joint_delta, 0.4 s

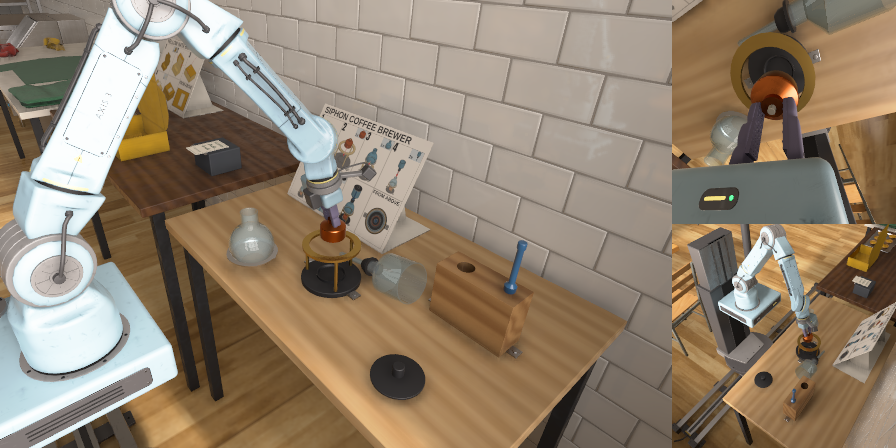R joints -4 28 -20 114 19 30 147, 557 -89 174, 27 -2 -96, -17 -98 -3, 23. Torso joints 492. Camera 36 -697 641, 56 65 -51, 76 -64 2

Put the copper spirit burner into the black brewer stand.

R523574554502521420493477
